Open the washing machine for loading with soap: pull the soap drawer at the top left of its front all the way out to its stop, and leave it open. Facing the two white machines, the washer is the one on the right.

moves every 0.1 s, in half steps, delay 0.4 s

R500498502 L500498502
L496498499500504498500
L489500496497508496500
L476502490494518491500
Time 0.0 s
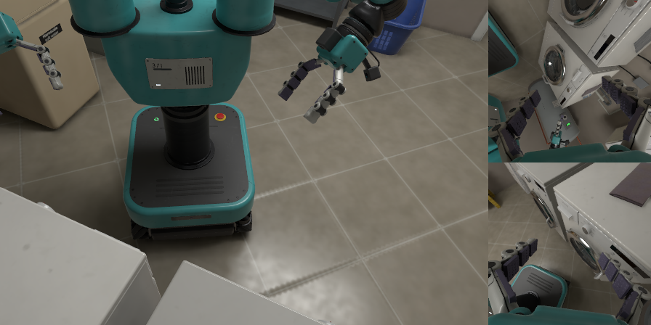C551 R404625382543568440410528467116e407502453 L532621380441567454526462411116e529505456

L461506485493528485500
L447508477490536481500
L438512473490538479500
L432512472488540480500
L430514472490540479500
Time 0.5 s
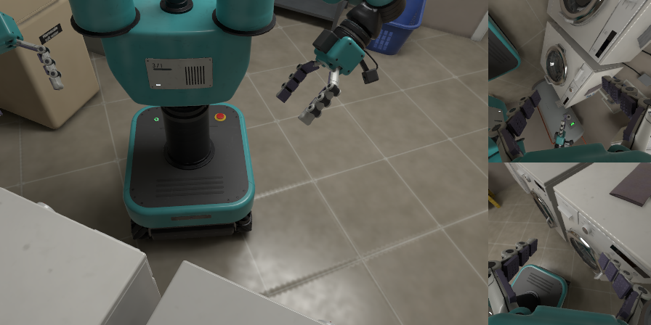C551 R404625382543568440410528467116e407502453 L530621379441568457519460410116e528505455

R498496502 L429514470488540480500
L431514470490538479500
L431514470488538480500
L431514470488540480500
L433514470488540480500
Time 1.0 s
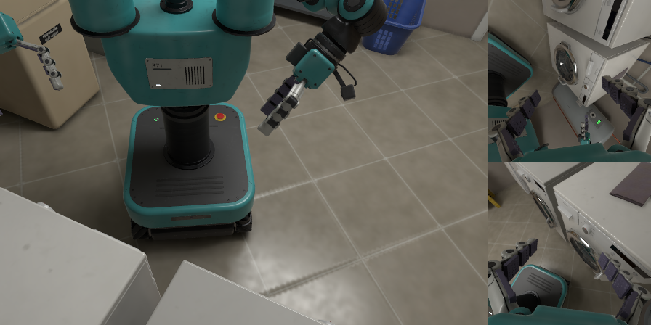C551 R404625382543568440410528467116e407502453 L516625373441575470486453413116e524505451

L433514470490540479500
L433516470490538479500
L433516468488540480500
L433518468488540480500
L433518468488540480500
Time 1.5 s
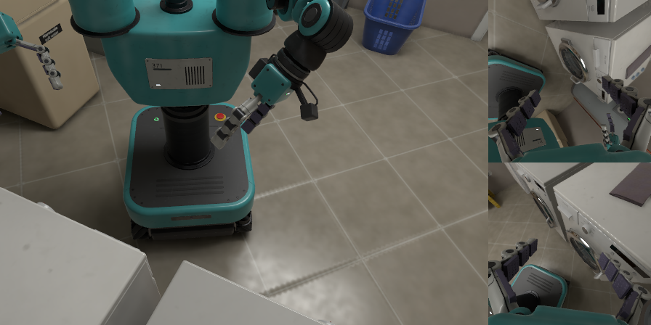C551 R404625382543568440410528467116e407502453 L501629366446582480454451426116e519506445

L435520469490538479500
L435520469490538479500
L435520467488540480500
L435520467488540480500
L437522467488540480500
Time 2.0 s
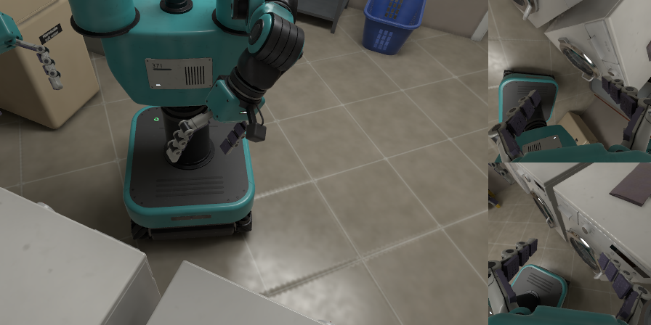C551 R404625382543568440410528467116e407502453 L486633359455588489427456448116e512509439

L439524467488540480500
L439528465488540480500
L440528464490540479500
L442532464490538479500
L445534465490538479500
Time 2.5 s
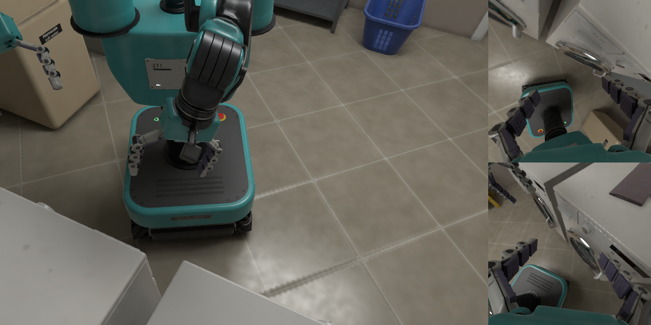C551 R404625382543568440410528467116e407502453 L472639351467594493409466476116e504513431

L447538465488540480500
L451540464488540480500
L455546464488540480500
L461550463488538480500
L469554465490534481500
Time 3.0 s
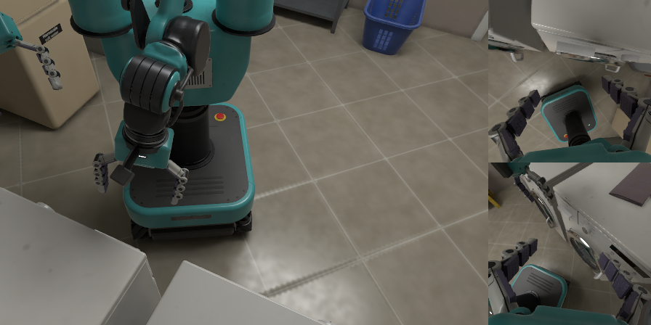C551 R404625382543568440410528467116e407502453 L459646343480598494402481507116e495520423

L478556468494526487500
L484554470494516491500
L489548476497508496500
L492538481
L495528487
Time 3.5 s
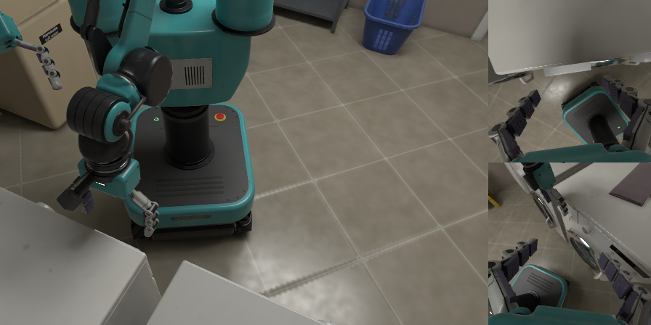C551 R404625382543568440410528467116e407502453 L450657335493599490407497535116e485530415

L496518491
L499510494
L500504498
hold
hold
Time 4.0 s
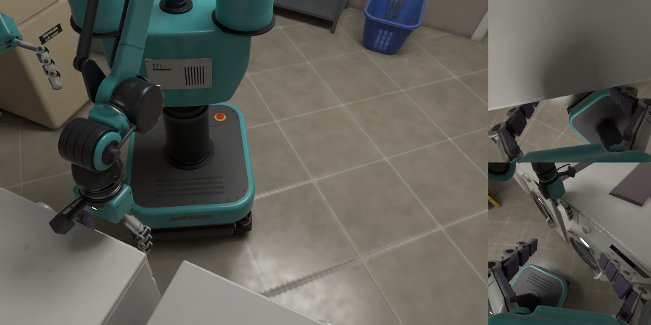C551 R404625382543568440410528467116e407502453 L448667330495599489408500540116e481540409

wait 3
L502494502
hold
L503494504
hold
L500496502
hold
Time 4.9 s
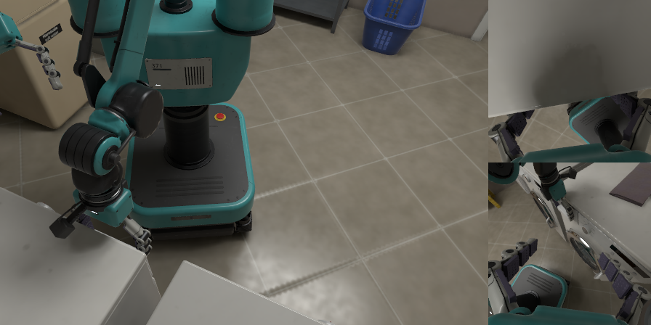C551 R404625382543568440410528467116e407502453 L448668330495599489408500540116e481541408

hold
L500496502500500500460
L500496502500500500460
L500496502500500500460
hold
L500498502500500502460
L500498502500500502490
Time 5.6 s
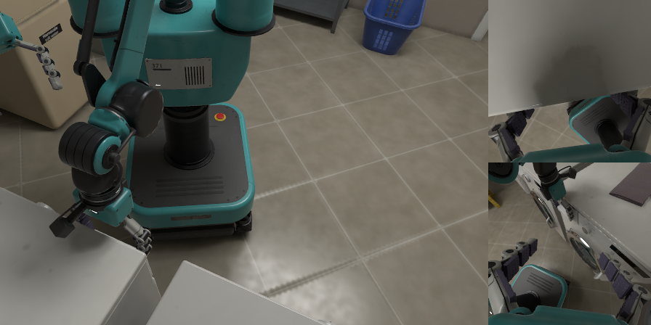C551 R404625382543568440410528467116e407502453 L448668330495599489408500540116e481541408

L500498502500500502490
L500498502500500502490
L501498504
L501498508
L508498521
L515498536
L522498555
L530498572
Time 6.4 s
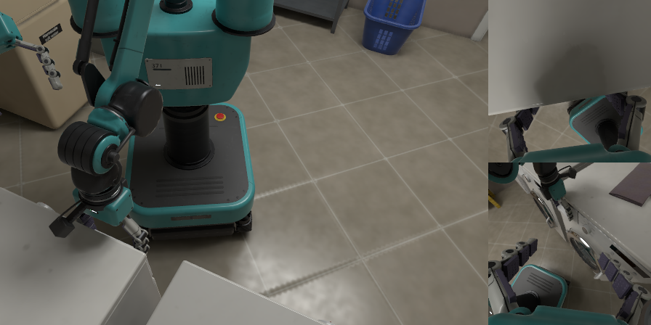C551 R404625382543568440410528467116e407502453 L448668330496599489408500540103e481541408

L537498589
L541498600
L544498604
L543498602
L540498594502500500500
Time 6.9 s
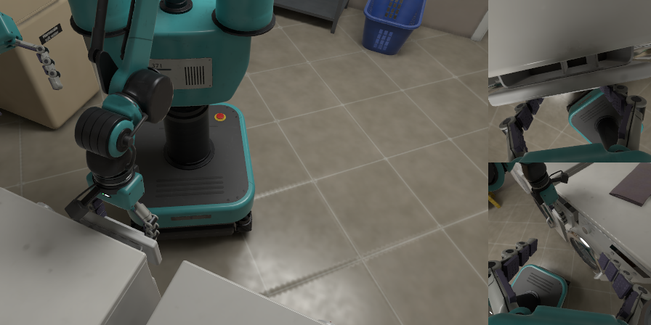C551 R404625382543568440410528467116e407502453 L452668339495599489408500540103e482537411

L533498581
L526498564
L519498545
L511498528
L505498515
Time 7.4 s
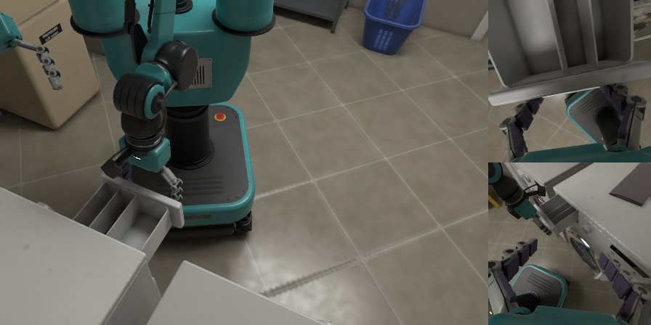C551 R404625382543567440410528467116e407502453 L460668358495599488408500540104e485528417

hold
hold
hold
hold
L501498506
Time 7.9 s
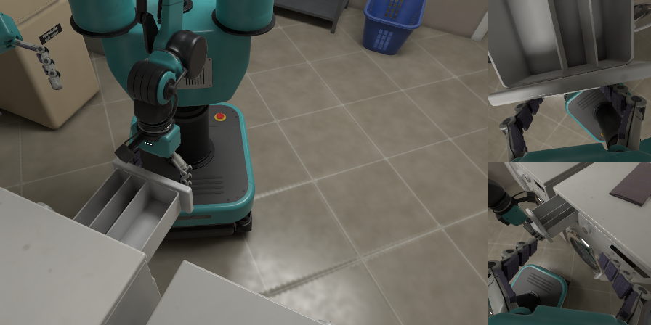C551 R404625382543568440410528467116e407502453 L465668367496599488408501540104e486526420

L504498511
L505498513
L505498515
L505498515
L505498515
L500496502500500500500
hold
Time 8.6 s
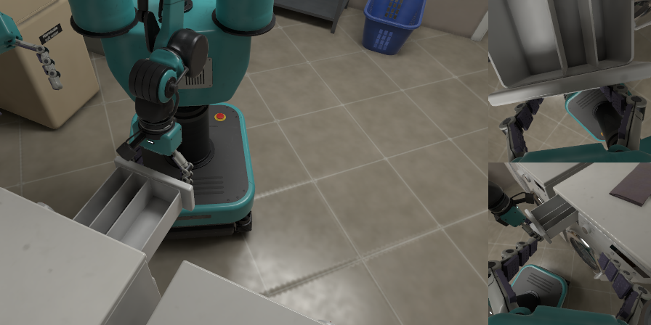C551 R404625382543568440410528467116e407502453 L465668369496599489408501540104e486525420

hold
hold
hold
L500496502500500500513
L500492502
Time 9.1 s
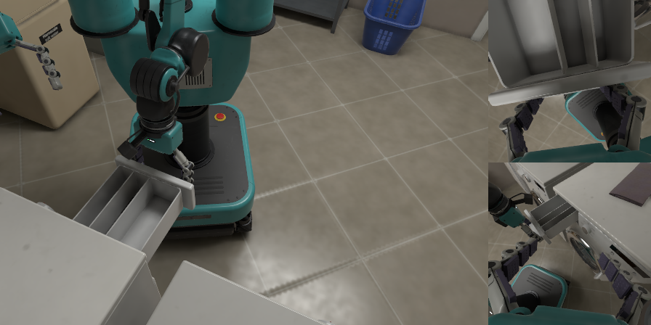C551 R404625382543568440410528467116e407502453 L465668369496599488408501540104e486525420

L503484504
L503474504
L503458506498500502500
L503438508494500503500
L503418508485500507500
L504402509477500510500
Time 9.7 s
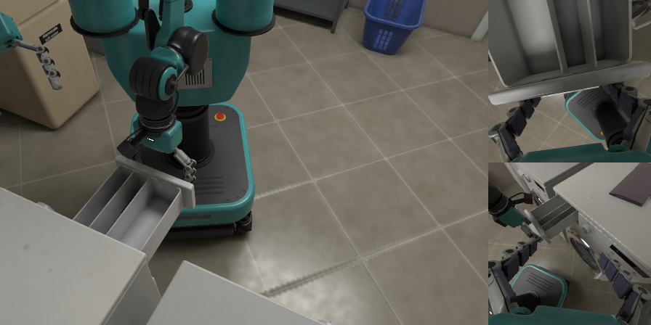C551 R404625382543567440410528467116e407502453 L465667370496599488408501540116e486525421

L503394508468500514500
L503392508462500515500
L503400506462500515500
L501414504464500515500
L500436502470500514500
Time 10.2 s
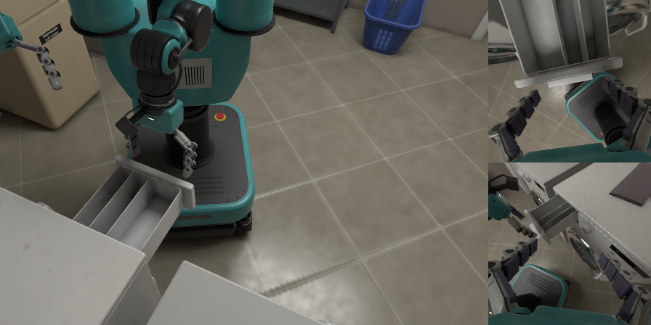C551 R404625382543567440410528467116e407502453 L466654371493598482408501540116e491514433

L500458500477500510500
L502476500
hold
hold
hold
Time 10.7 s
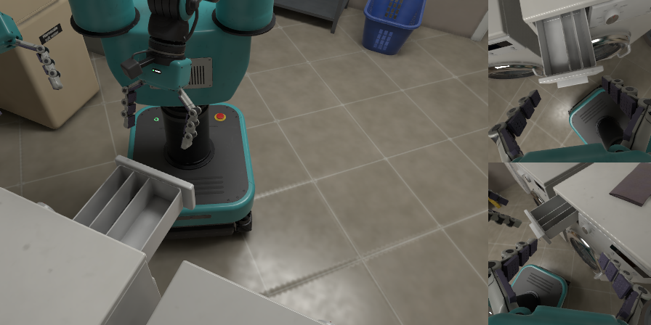C551 R404625382543567440410528467116e407502453 L466634372483589459408501539116e500503455

hold
hold
hold
hold
hold
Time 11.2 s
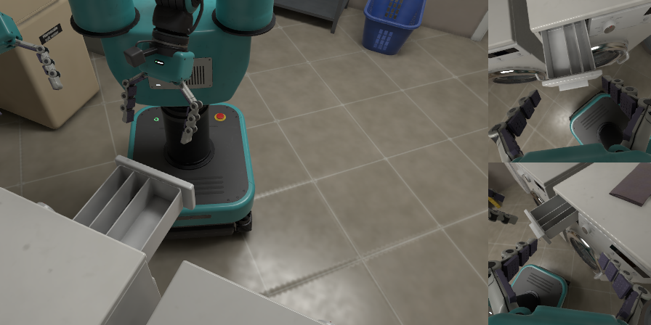C551 R404625382543568440410528467116e407502453 L466631372481587454408501539116e501502458

hold
hold
hold
hold
hold
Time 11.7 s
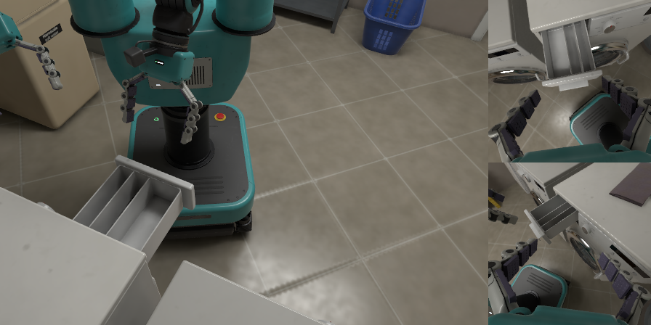C551 R404625382543568440410528467116e407502453 L466632371481587454408501539116e501502458

done
